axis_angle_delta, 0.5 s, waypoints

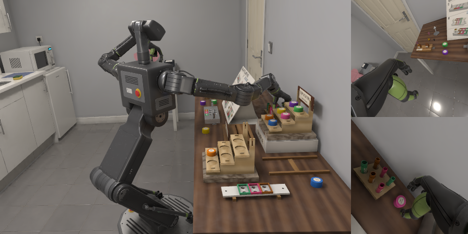R 643 -430 74, 0 0 -100, 91 -43 0, 63, tips 15 8 124, 24 85 126, 6 86 126, -10 40 67, -21 40 59. L 401 398 332, 0 -2 -100, -100 0 0, 56, tips 15 -12 124, 23 -82 126, 6 -82 125, -10 -40 66, -22 -39 60. Base. Camera -835 -1246 671, 60 72 -35, 75 -66 -7

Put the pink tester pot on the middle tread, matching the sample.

right position: -0.1 0.0 -1.4; rotation: -0.21 -0.98 -0.01 0.2; gripper: 6.1; thumb: 0.0 0.2 0.0; index: 0.0 -0.2 0.0; middle: 0.0 -0.3 0.0; ring: 0.0 -0.1 -0.1; little: 0.0 0.0 -0.1
left position: 0.0 0.0 0.0; rotation: -0.17 0.98 0.01 0.1; thumb: 0.0 0.0 0.0; index: 0.0 0.0 0.0; middle: 0.0 0.0 0.0; ring: 0.0 0.0 0.0; little: 0.0 0.0 0.0
base: 0.0 0.0 0.0
